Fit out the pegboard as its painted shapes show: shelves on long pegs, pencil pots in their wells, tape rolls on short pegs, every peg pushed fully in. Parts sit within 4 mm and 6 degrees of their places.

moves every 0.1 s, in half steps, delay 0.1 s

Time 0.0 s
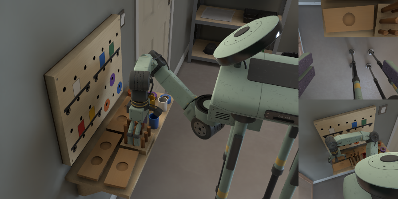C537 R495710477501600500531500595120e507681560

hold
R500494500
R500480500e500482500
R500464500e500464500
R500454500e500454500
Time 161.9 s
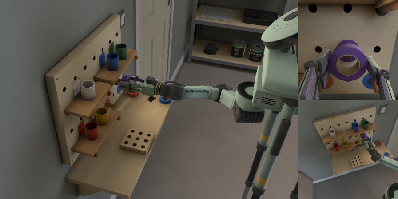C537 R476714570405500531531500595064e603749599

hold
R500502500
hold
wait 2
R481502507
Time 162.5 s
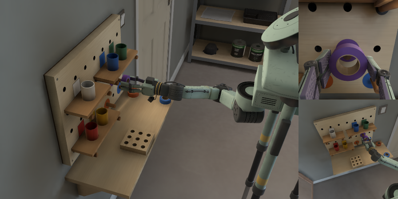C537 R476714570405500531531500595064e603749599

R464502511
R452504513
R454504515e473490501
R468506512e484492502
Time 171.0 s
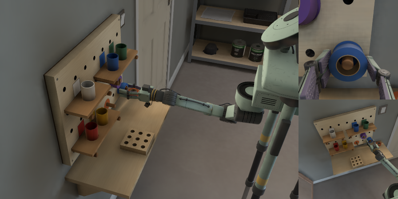C537 R471740592405500531531500595064e614772584

hold
R500502500
hold
hold
R500502500500498500515
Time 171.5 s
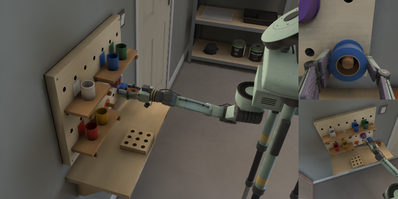C537 R471741592405500531531500595064e614773583

hold
R500500500500500500500
hold
hold
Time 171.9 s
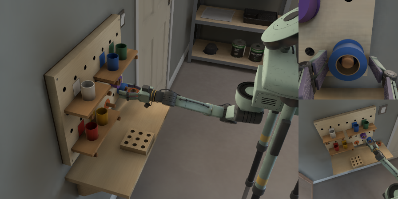C537 R471741592405500530530500595079e614773583

hold
R508500499
R523500494
R538500488e536504493
R547500483e543506490
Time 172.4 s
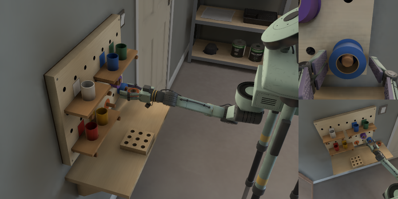C537 R473741592405500530530500595079e616773583

R549504495496500489500e547474517
R546514515488500466500
R541522542483500447500e529370590
R531526561480498435500e507350589
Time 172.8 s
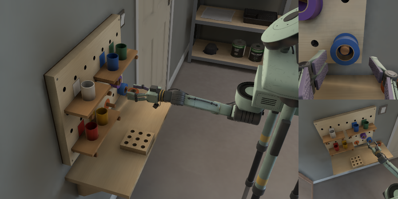C537 R482742591405506531531500595079e625767587

R519528576478498427500
R506528587476500424500
R495530591474500422500
R488534590474500422500
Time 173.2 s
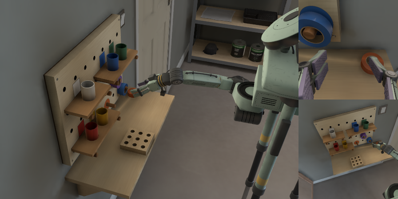C537 R488748607423558525531499595079e622734604

R486534573476500430500
R488532554480502446500
R491526533487502464500
R497516516496502482500
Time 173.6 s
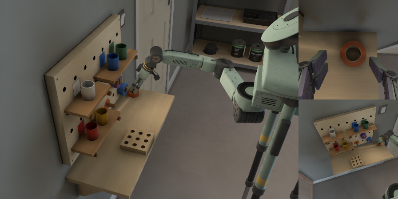C537 R485755623460591512530500595079e598714606

hold
hold
R501502502500500500500
hold
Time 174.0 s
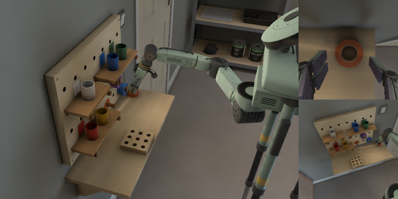C537 R484756625467594511531500595079e593713605

hold
R494514502
R491528505
R488542507e489512498
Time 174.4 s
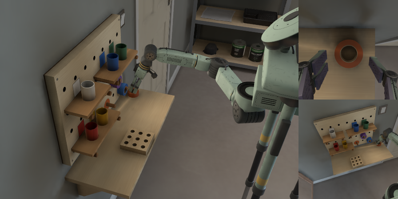C537 R484757625468594510530500595079e593713605

R485542506
R489532504
R492522501500500500479
hold
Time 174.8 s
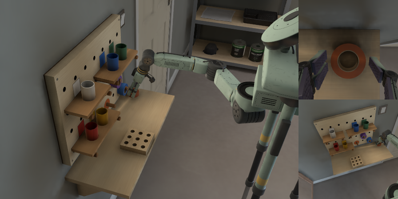C537 R481766626468594510530500595079e590716605

hold
hold
hold
hold
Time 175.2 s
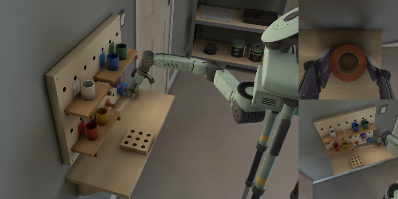C537 R481767626468594510530500595065e590717605

hold
hold
R500498500500500500490
R500484500
R500470496501498504500
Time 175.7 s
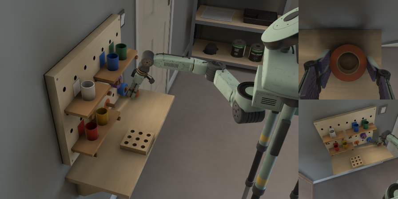C537 R481767626468594510530500595064e590717605

R507464472506490515500
R512468440510480528500
R517466402516472539500e600532510
R518464376521466546500e606538504
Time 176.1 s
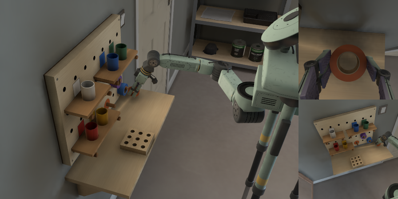C537 R483760618454588512522498598064e598718606

R517462360528464554500e602554494
R512462357532462559500
R500462366538464563500
R490464374546466566500
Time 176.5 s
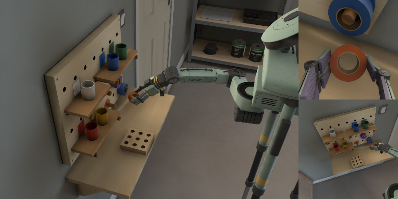C537 R486752590422561512500480598064e618729605

R478466387550472567500
R468466397550480567500
R456466397553486568500
R450468403552492566500
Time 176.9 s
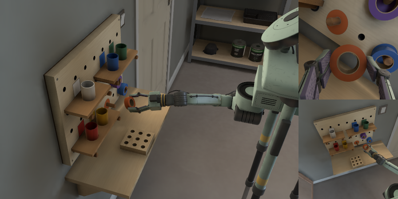C537 R481744567401513510501447585064e624758594

R451478420543496552500
R458488439531500538500
R476498468516500520500
R489502487
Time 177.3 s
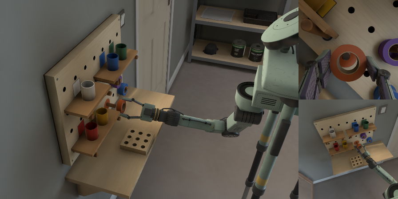C537 R472739551403477506521430568064e614785570

hold
R500502500
R496502501
R481500505
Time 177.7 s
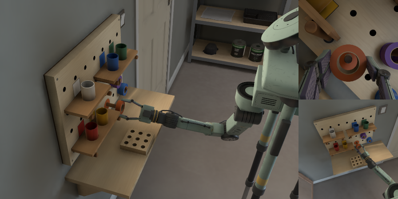C537 R472739551403475505522429567064e613787566

R463502509
R452504513
R452506515
R468506512
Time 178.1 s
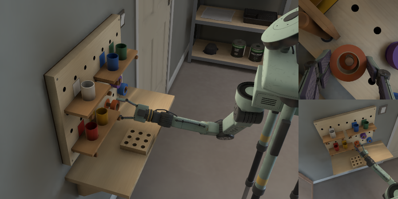C537 R464740553403475505522429567064e607787567

R483508506
R494508502
hold
hold
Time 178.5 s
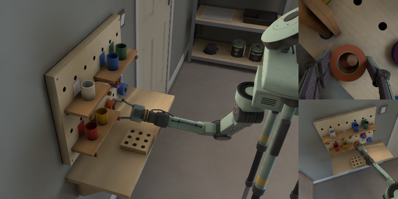C537 R460741554403475505522429567064e603787566

R501500502499500498500
hold
hold
hold
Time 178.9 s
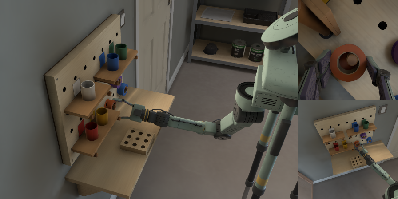C537 R460741554403476506521429568064e604786567

R499502498500500500515
hold
R500500500
hold
hold
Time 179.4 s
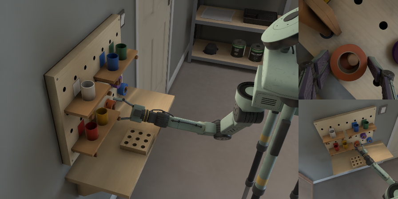C537 R460741554403476506521429568077e603787567

hold
R502500499
R515500494
R530500489
